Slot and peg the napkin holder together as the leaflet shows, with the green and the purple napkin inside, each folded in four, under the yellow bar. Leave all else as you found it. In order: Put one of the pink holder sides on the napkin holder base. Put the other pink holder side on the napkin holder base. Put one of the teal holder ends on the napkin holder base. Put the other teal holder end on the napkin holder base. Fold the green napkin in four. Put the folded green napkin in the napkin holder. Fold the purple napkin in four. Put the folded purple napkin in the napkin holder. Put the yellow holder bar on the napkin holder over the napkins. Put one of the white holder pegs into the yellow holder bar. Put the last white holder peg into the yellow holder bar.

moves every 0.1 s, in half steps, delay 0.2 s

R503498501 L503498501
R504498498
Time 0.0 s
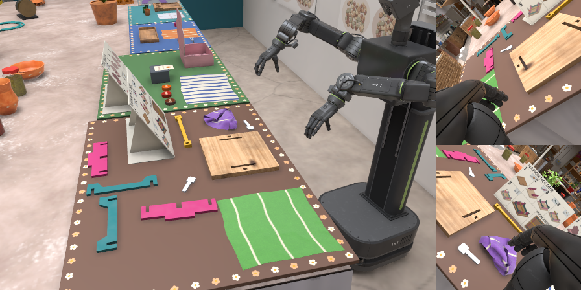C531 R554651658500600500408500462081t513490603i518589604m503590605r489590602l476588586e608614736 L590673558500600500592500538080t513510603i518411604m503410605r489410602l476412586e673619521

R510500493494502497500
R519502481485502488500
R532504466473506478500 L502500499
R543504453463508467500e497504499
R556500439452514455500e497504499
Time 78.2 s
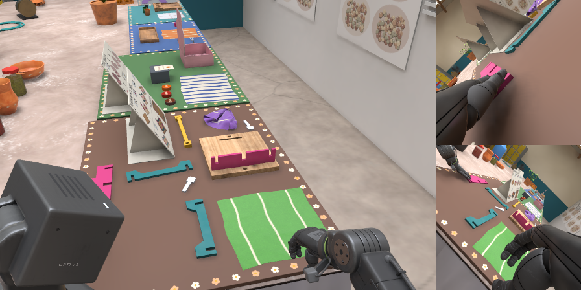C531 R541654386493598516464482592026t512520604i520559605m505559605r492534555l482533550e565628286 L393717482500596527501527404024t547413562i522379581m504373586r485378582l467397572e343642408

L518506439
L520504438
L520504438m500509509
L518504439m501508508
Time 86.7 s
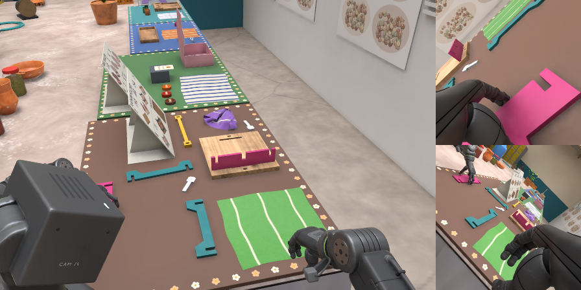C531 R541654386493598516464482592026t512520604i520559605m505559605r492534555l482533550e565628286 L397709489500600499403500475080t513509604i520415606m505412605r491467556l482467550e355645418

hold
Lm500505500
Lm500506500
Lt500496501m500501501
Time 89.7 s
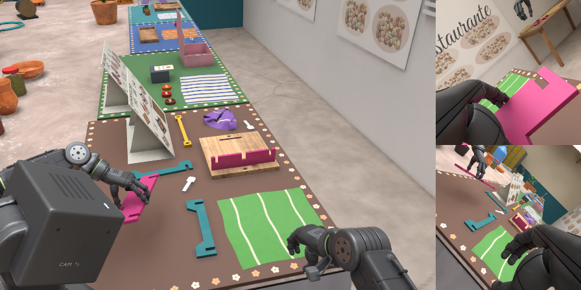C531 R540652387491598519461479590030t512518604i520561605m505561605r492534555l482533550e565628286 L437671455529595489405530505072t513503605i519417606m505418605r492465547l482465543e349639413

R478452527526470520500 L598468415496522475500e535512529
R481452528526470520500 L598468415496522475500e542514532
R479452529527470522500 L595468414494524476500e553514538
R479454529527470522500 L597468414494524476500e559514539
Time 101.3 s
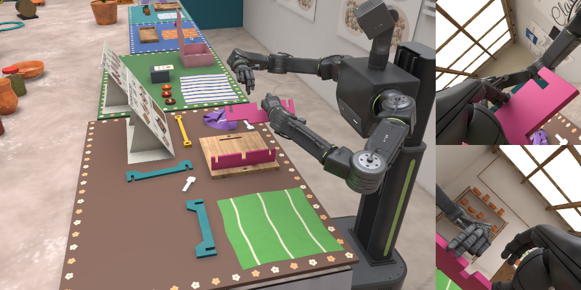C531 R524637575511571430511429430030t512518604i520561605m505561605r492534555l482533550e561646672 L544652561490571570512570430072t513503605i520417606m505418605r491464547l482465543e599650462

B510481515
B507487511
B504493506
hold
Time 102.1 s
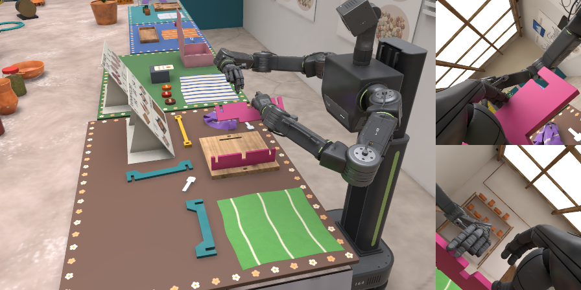C531 R517637577516571431515429431030t512518604i520561605m505561605r492534555l482533550e550646676 L537652564486571569516571431072t513503605i520417606m505418605r491464547l482465543e598650468

R506518490499502498500m500499499
R511534478499504494500t501505500i500498500m500497499e499534489
R515544468499504494500t500502500m500498500
R514542466499502494500t500503500m500499500
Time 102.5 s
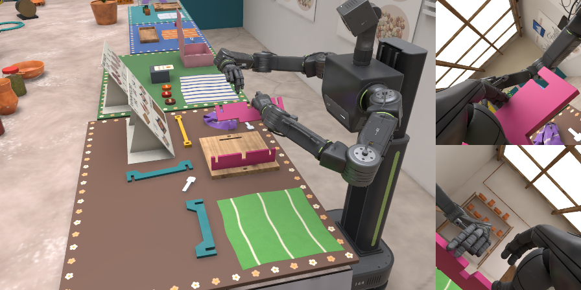C531 R517637577516571431515429431030t512518604i520561605m505560605r492534555l482533550e550646676 L537652564486571569516571431072t513503605i520417606m505418605r491464547l482465543e598650468

R512536467t500508498i500496499m500496499r500500498l500500499
R512532471t500499500i500499500m500500501r500499500l501500500
R511528474m500501501r500500501
R510524477i500502501l500500501
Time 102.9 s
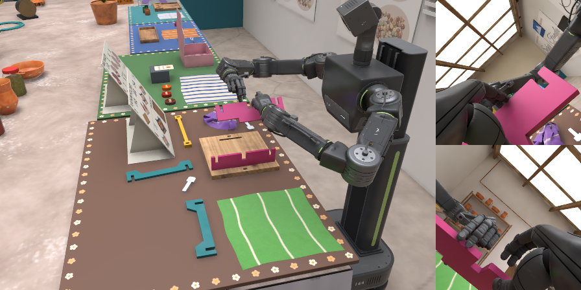C531 R519646570517570430511428431020t513524603i520557605m505557604r492534554l482533549e549653673 L537652564486571569516571431072t513503605i520417606m505418605r491464547l482465543e598650468

R505516484t500498501m500501500
hold
hold
hold
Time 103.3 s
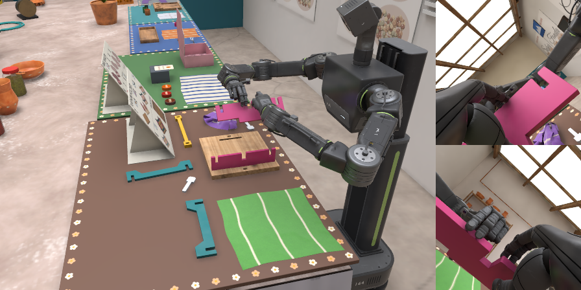C531 R520649567517570430511428431026t513520604i520559606m505558606r492534556l482533550e549654671 L537652564486571569516571431072t513503605i520417606m505418605r491464547l482465543e598650468

Rt500506500i500494500m500494500 Lt500471500i499513502m501518499
hold
Rt500506500i500494500m500494500
Rt500505500i500493500m500494500
Rt500505500i500494500m500494500
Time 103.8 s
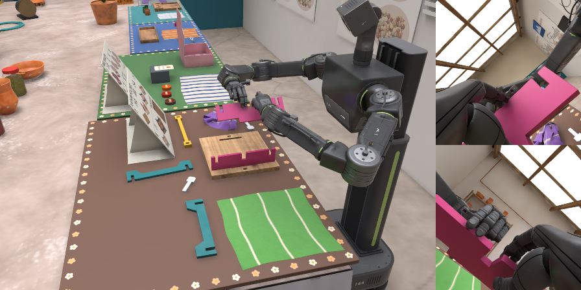C531 R520650566517570430511428431018t513524605i520555606m505554606r492534556l482533550e549654671 L537652564486571569516571431072t513503605i520417606m506418606r491464547l482465543e598650468

Rt500505500i500493500m500494500
Rm500494500
Rt500504499i499496499m500498499
Rt501511496i499495497m500497497r500500498l501500498
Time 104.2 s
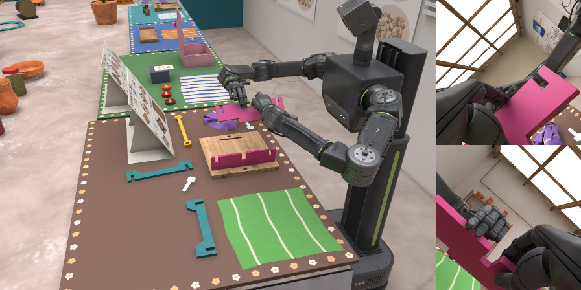C531 R520650566517570430511428431008t513528605i520548607m505548606r492534556l482533550e549654671 L537652564486571569516571431072t513504605i520418606m506419606r491464547l482465543e598650468

Rt502516494i498493497m499495496
Ri498492497r500500497
Rt501515495i498491497m499492497l501500498
Rr500500498
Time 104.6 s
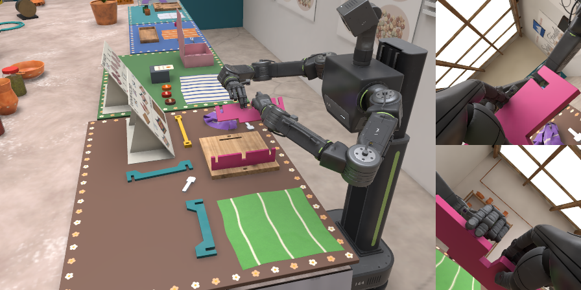C531 R520650566517570430511428431006t513530604i520548606m505548605r492534554l482533549e549654671 L537652564486571569516571431072t513504605i520418606m506419606r491464547l482465543e598650468

Rr500500498l500500498
Rr500500498l500500498
hold
Rm500493497r500500498l500500498 Lt500484502i499505501m499508500
Lt501500500i500501500m500501500
Lt500501500i500499500m500499500
Rr500501498l500501499 Lt500501500i500498500m501498500
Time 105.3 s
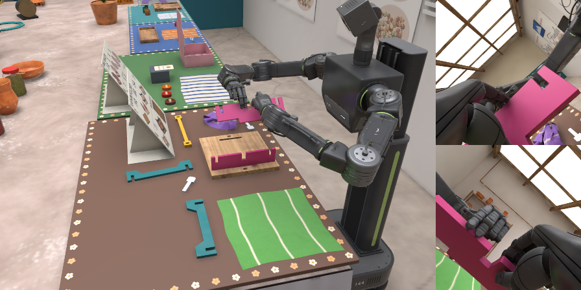C531 R520650566517570430511428431005t513529605i520547606m505547606r492534550l482533545e549654671 L537652564486571569516571431073t513505605i520418606m506419606r491464547l482465543e598650468

Lt500501500i500498500m500498500
Lt500502500m500497500
Lt500504499i500497499m500494500r500500501l500500501
Li500496499m500495500r500502505l501502505
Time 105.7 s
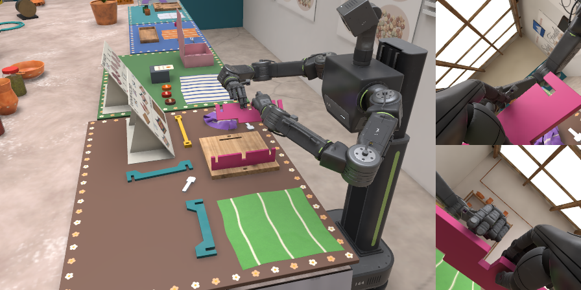C531 R520650566517570430511428431005t512529605i520547606m505547606r492535548l482534544e549655671 L537652564486571569516571431079t513507604i520416606m506416606r491464547l482465543e598650468

Rm499493496r500501499l500501499 Lr500501504l500501503
Li500498499m499499499
Lr501501503l501501502
Ll501501503
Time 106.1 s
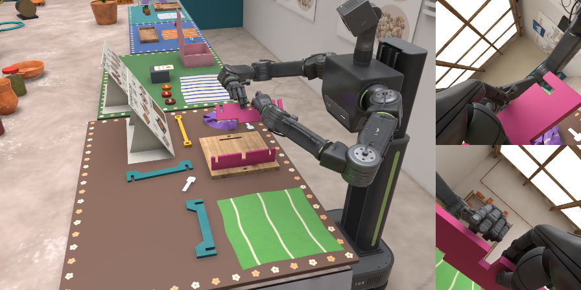C531 R520650566517570430511428431005t512529605i520547606m505547606r492535547l482535543e549654671 L537652564486571569516571431080t513510603i520412605m506411606r491465551l481466546e598650468

L502498499i500497499m500499500r500501503
hold
L505488488r500500501l500500501
L509470470
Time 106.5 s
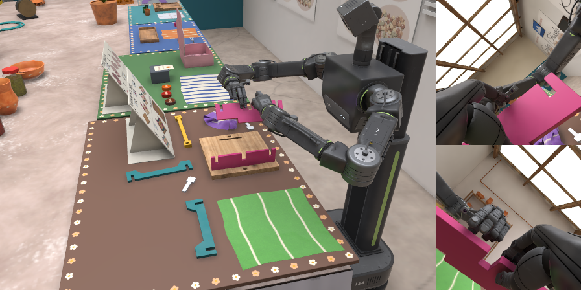C531 R520650566517570430511428431005t512529605i520547606m505547605r492535547l482535543e549654671 L537652564486571569516571431080t513511603i520413605m505410605r492467555l482467549e598650467

L513458448496496497500
L514458427490488494500
R499502507503500501500 L511472418481480490500
R494512519513500502500 L509490418475474486500e557448470
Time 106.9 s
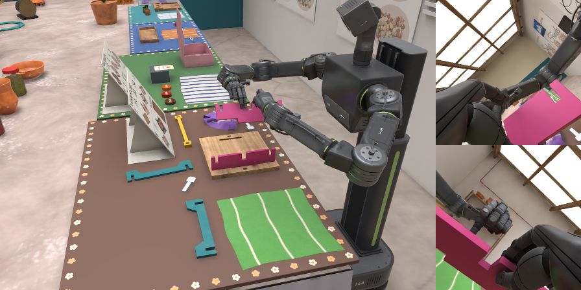C531 R520650566517570430511428431005t512529605i520547606m505547605r492535547l482535543e549655671 L538647558485572568518570430080t513511603i520412605m505410605r492467555l482468550e601648466

R485524537523500506500 L506506425472470485500e556448473
R478536552532500510500t503515494r499501500 L503514428471468483500
R473544561540498511500e502466517 L504516430471468483500
R471544565541498510500 L503516428471468483500
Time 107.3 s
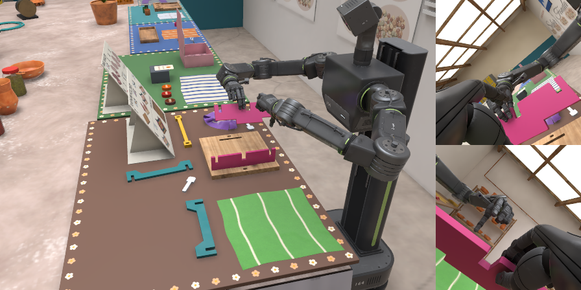C531 R518654572515577439513437424005t512529605i520547606m505547605r492536547l482535543e549652673 L539647542481583552537555425080t513511603i520412605m505410605r492467555l482468550e613638459

R471546565544498511500 L503516428471468483500
R471548565542498512500 L503518428469468484500
R471548565542498512500 L502516431469470484500
R472548567542498512500 L501516432470470486500
